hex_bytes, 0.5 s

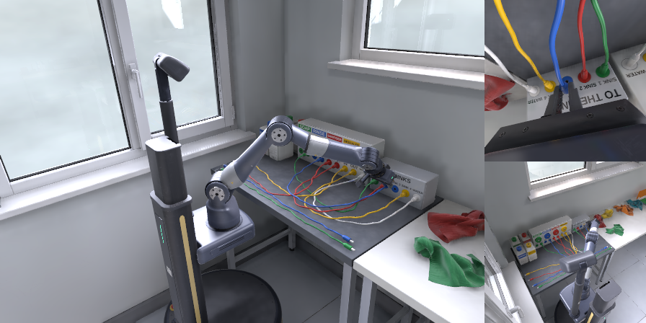R 552 716 1239, 55 74 40, -58 -1 81, 14. Base. Camera 812, -3 42 91, 100 6 0

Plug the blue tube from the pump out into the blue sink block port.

84C805A0A800800800FF3800800800
